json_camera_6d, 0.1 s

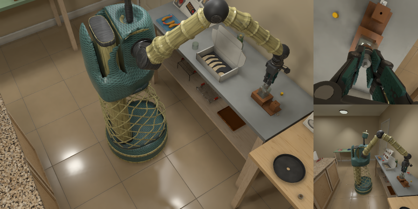R 675 -145 1821, 2 60 80, -78 51 -37, 16. Base. Camera 1569, -2 -60 -80
{"arm": {"position": [0.675, -0.145, 1.821], "rotation": [0.629, 0.614, -0.476, -0.777, 0.510, -0.370], "gripper": 0.016}, "base": [0.000, 0.000, 0.000]}

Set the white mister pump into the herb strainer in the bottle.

{"arm": {"position": [0.676, -0.137, 1.832], "rotation": [0.629, 0.614, -0.477, -0.777, 0.511, -0.367], "gripper": 0.009}, "base": [0.000, 0.000, 0.000]}
